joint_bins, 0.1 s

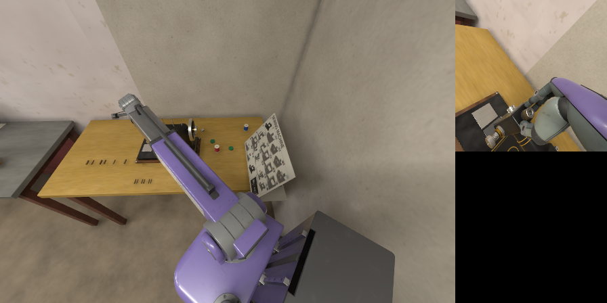R joints 12 95 157 -15 -62 26, 769 -183 1047, -2 0 -100, 82 -57 -1, 25, tips 15 27 122, 24 68 123, 6 68 123, -9 31 78, -18 32 69. Torso joints 697. Base. Head -55 52. Camera 0 109 1669, 35 -50 -79, -82 -58 0

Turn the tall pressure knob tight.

135 128 131 161 126 74 69 128 128 128 128 128 128 128 128 128 128 128 128 128 128 128 128 128 128 128 128 128
